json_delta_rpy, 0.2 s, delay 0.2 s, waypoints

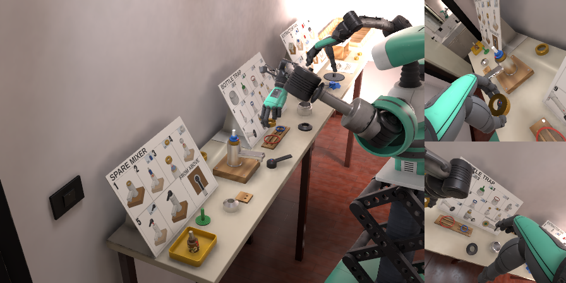R 423 -84 324, 0 0 -100, 100 0 0, 96, tips 15 -12 123, 21 106 124, 4 106 125, -13 107 122, -28 104 102. L 501 165 159, 1 0 -100, 5 -100 0, 42, tips 15 -17 124, 24 -74 126, 6 -73 125, -10 -40 59, -21 -40 54. Camera -382 1601 1071, 55 -66 -51, -78 -62 -3

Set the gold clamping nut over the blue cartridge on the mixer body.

{"right": {"position": {"x": 0.1, "y": 0.8, "z": 0.2}, "rotation": {"roll": 0.0, "pitch": 0.0, "yaw": -0.6}}, "left": {"position": {"x": 22.4, "y": 68.5, "z": 50.0}, "rotation": {"roll": -0.2, "pitch": -0.1, "yaw": 16.3}, "grip": 0.29, "thumb": {"thumb_x": 1.0, "thumb_y": -15.3, "thumb_z": -2.3}, "index": {"index_x": -1.1, "index_y": 8.2, "index_z": -1.2}, "middle": {"middle_x": -0.1, "middle_y": 7.2, "middle_z": -1.9}, "ring": {"ring_x": -0.6, "ring_y": -1.6, "ring_z": -1.9}, "little": {"little_x": 0.1, "little_y": -1.3, "little_z": -2.7}}}
